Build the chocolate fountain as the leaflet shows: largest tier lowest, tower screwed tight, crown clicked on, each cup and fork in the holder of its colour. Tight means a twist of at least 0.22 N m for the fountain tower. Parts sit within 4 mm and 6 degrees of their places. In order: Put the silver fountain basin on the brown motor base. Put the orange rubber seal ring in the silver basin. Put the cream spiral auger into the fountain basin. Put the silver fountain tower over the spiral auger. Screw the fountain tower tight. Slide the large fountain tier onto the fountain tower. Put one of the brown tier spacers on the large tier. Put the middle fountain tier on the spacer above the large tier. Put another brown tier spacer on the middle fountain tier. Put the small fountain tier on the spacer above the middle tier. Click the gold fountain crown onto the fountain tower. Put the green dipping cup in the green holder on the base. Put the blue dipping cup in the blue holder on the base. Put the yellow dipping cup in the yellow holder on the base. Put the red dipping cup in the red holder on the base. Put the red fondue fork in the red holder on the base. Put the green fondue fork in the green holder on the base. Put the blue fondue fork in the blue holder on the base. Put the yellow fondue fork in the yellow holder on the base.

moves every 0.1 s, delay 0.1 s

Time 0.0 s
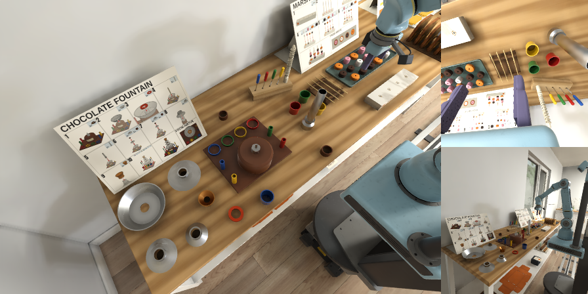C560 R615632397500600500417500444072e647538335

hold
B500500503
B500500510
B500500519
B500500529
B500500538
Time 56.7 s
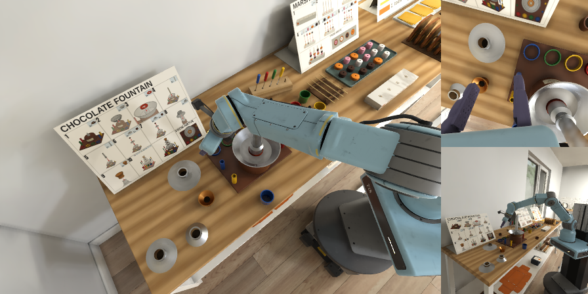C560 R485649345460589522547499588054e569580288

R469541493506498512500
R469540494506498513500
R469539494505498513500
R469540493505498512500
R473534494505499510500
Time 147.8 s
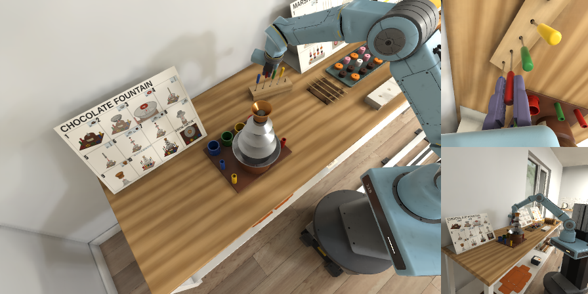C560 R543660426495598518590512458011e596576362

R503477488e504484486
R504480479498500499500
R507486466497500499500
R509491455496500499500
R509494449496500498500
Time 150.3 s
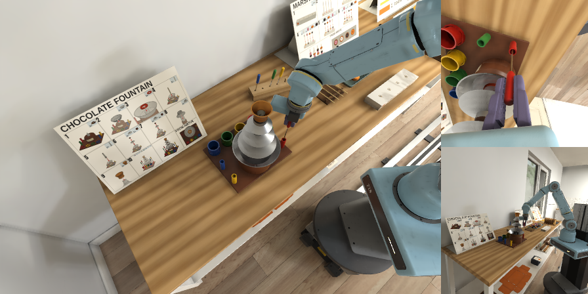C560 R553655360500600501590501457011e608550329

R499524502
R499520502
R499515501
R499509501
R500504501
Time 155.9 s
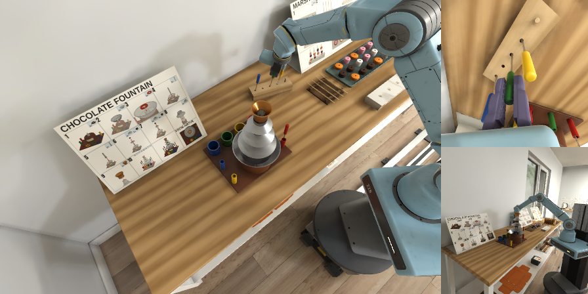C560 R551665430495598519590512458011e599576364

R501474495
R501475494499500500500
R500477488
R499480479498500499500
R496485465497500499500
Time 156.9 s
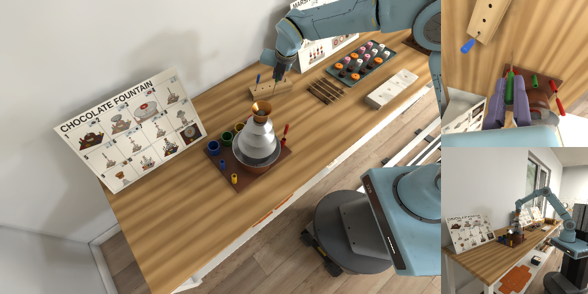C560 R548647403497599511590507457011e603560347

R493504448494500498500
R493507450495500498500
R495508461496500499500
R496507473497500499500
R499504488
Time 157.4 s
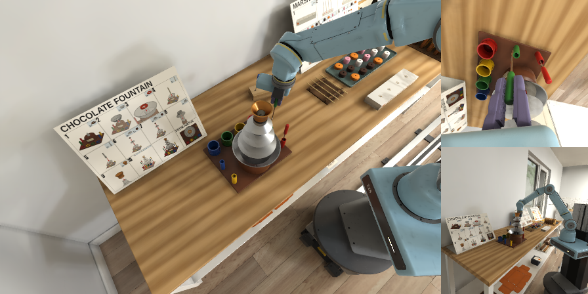C560 R544649377500600502590501457011e602556337

hold
hold
hold
R499503501501500501500
R499506501
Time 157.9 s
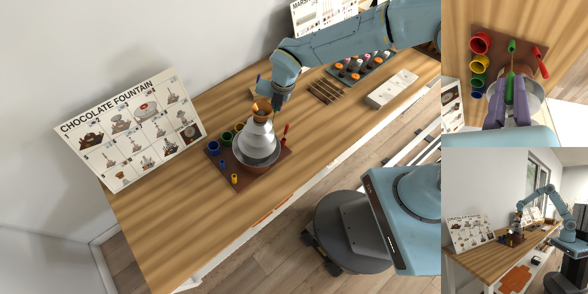C560 R543650373501600501590500457011e602555336

R499510501
R499513501501500500500
R499520501
R499525502500500500500
R499525503499500500500
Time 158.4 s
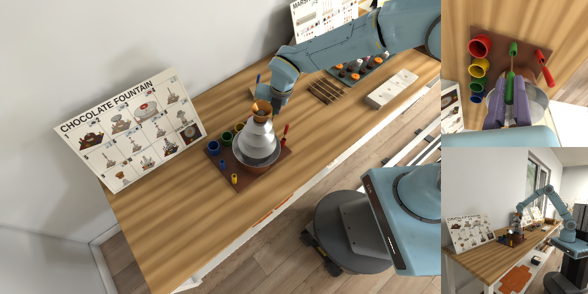C560 R543656374500600502590501457011e599558338

R499520502e490509504
R499513501
R499508500
R499504501
hold
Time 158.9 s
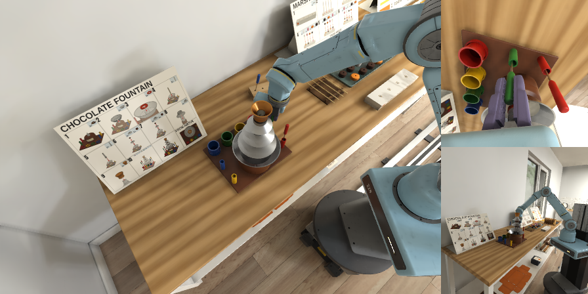C560 R543666375501600501590500457011e595562340

hold
R499501500501500501515
R499501500501500501513
hold
hold
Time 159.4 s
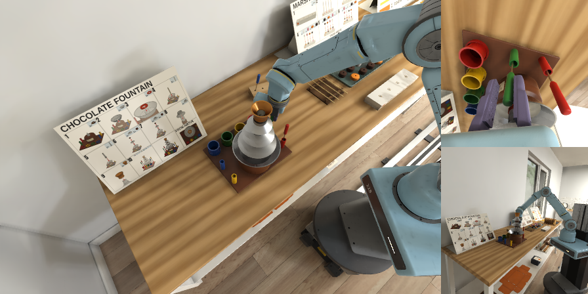C560 R543666375500600501590500457024e595562340

R501498500500500500500
R502495500
R502487500
R502477499
R500473507502500500500
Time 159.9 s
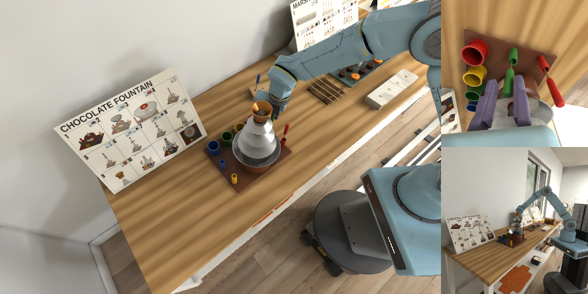C560 R543662375500600501590500457024e596560339

R496475520505500499500
R493483534508500499503
R490489546511501499503
R489495553513501498500
R488498556513500498500
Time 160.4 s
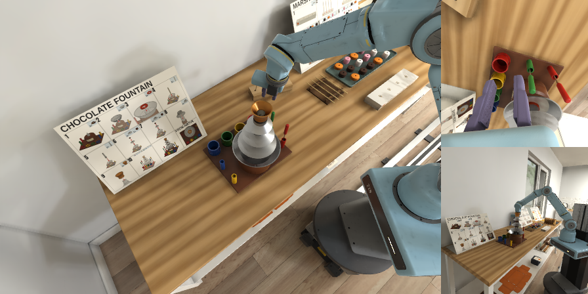C560 R541652391502599515590505456027e597560339

R488501554513500499500
R489505554514501499500
R490508546512501499500
R492508533509500499500
R496506520506500499500
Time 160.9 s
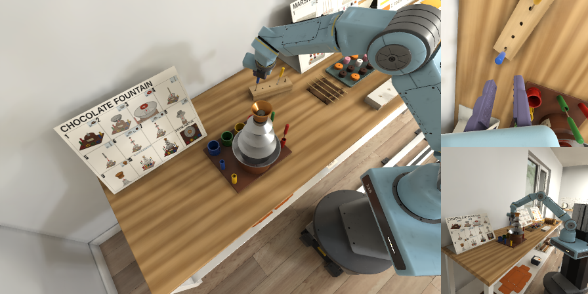C560 R536654418506593536590511457027e587572347

R498503507
hold
hold
hold
R500505502
R500511505
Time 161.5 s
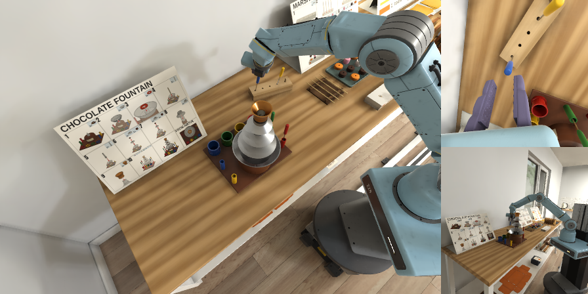C560 R535655421507592540590512458027e585575348

R500516507
R501518508
R501518508501500500500
R500515507
R499510504
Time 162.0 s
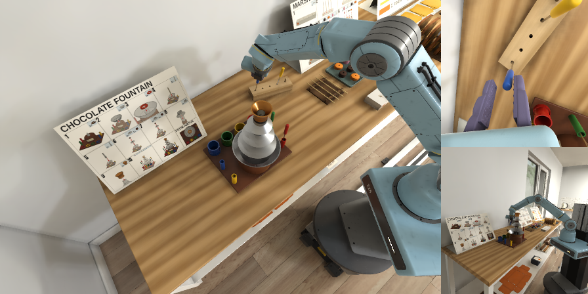C560 R536663425507591540590512458027e583580352

R498505503
hold
hold
R500500500
R500500500500499500473
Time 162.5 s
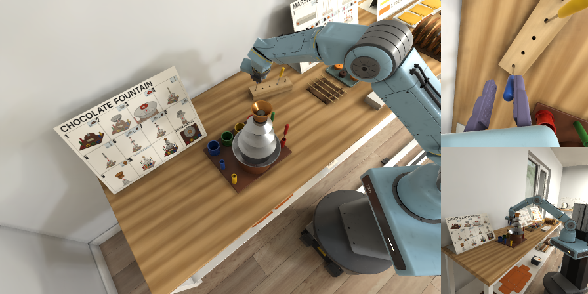C560 R535665426507591540590512458027e582582353

hold
hold
hold
hold
hold
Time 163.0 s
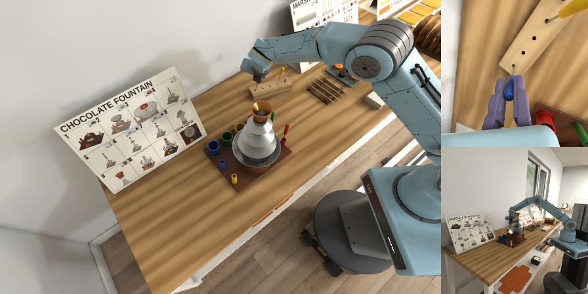C560 R535665426506591541590512459011e582582353

R501498500
R501494499
R501486498
R501479496
R501476496
R502475496
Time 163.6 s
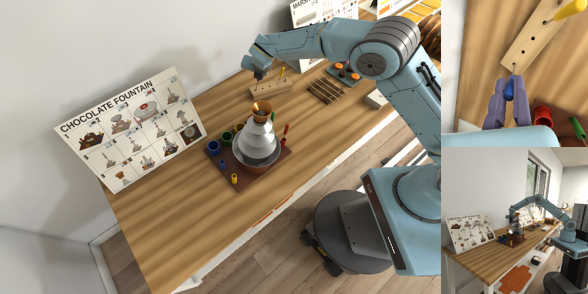C560 R535660425506591541590512459011e584579352

R498476494
R491478491499501500500
R481484485
R470490477498500499500
R464495468497500499500
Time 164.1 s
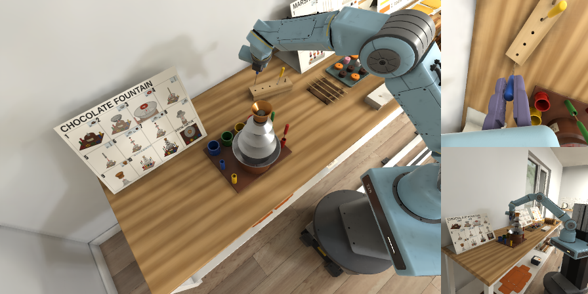C560 R532648421507592540590512458011e585575348

R464497464497500499500
R467497461498500499500
R469497457498500499500
R473498456497500499500
R475498454497500499500
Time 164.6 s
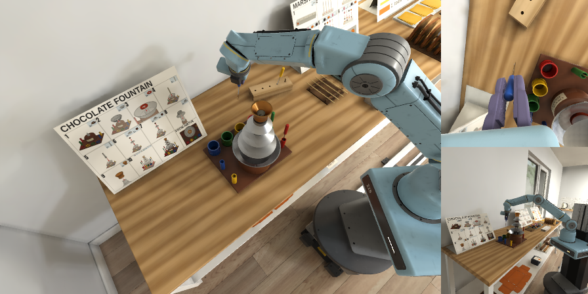C560 R513646402508593535590508457011e575581340

R477499453497500499500
R479500452497500499500
R482500452
R485501451498500499500
R488502449497500499500
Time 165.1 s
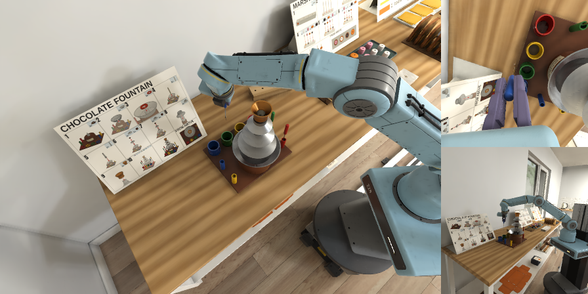C560 R500645376509595531590505457011e569584329

R490503448497500499500
R495505448497500499500
R500506450497500499500
R503506457
R504505469498500499500
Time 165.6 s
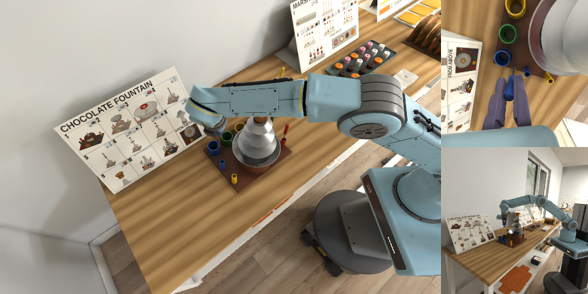C560 R495648349511596526590501457011e567583316

R503504481
R501501493
hold
R500500500
hold
